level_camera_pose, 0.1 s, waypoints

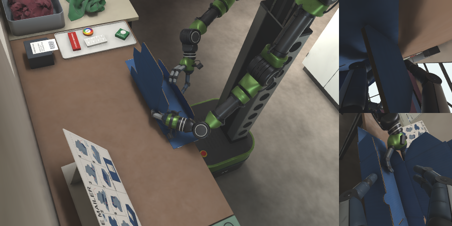R 193 1121 949, -36 33 -88, -58 -81 -6, 78, tips 0 -49 145, 12 46 147, -12 46 147. L 113 1190 846, -51 50 70, -85 -41 -33, 32, tips 0 25 146, 12 -24 146, -12 -24 147. Base. Camera 1223, 11 81 58, 99 -14 0
R548780487464533412442419494078t500500500i500500500m500500500 L528797461449550570415459467032t500500500i500500500m500500500 B500500500

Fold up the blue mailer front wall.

R541783483464534413441420493070t500509500 L529800462449551570415458469033t500495498i500487502
